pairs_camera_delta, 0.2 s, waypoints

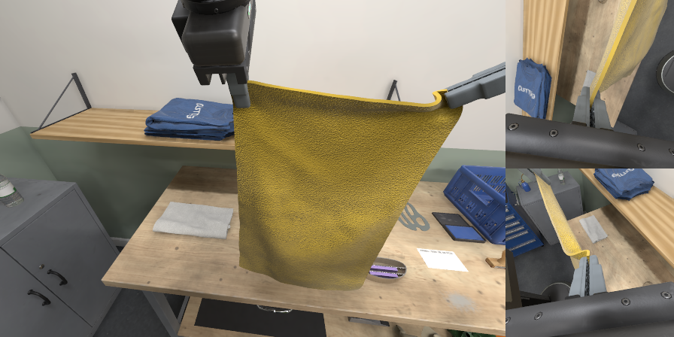R 254 -91 253, -67 28 69, 42 -62 66, 3. L -14 -101 284, 12 40 91, -8 91 -39, 3. Base. Head 6 34. Camera 832, 0 -82 -57

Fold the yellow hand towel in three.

R: position x=+0 y=+0 z=-1 rotation rx=+0.1 ry=+0.0 rz=-0.1 grip=-2 | L: position x=+0 y=+0 z=-2 grip=-3 | base forward=+0 left=+0 turn_left=+0.0
